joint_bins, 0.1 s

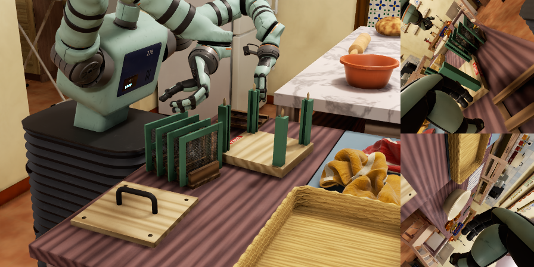R joints 160 58 -147 114 -143 129 -172, 474 -375 241, -49 -80 -34, 87 -48 -12, 33, tips 12 16 104, 18 62 105, 3 62 105. L joints 104 91 -85 127 128 -45 -22, 457 163 98, 12 -6 -99, -17 98 -8, 30, tips 12 -18 104, 17 -61 105, 3 -60 105. Torso joints 130. Base. Camera 986 -1212 564, -44 82 -37, 88 47 0

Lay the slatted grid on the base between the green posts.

128 128 128 128 128 128 128 104 128 128 128 128 128 128 128 128 128 126 131 129 132 138 119 121 94 128 128 128 128 128 128 128 128 128 128 128 128 128
